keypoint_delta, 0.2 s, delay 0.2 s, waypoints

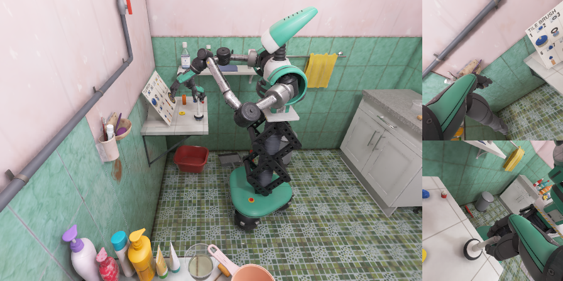R -87 681 1415, 0 100 3, 90 -1 44, 16, tips 15 30 124, 24 61 126, 6 62 125, -10 40 66, -21 39 60. L -128 464 1034, 0 100 0, 100 0 2, 96, tips 15 12 123, 21 -106 124, 4 -106 125, -13 -107 122, -28 -104 102. Base. Camera 1660, 0 59 81, 100 -1 0

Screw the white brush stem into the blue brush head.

R500500500515500507485500493t500502499i500489500m500496500r500501499l500500500 L501500501499499499499499499 B500500500
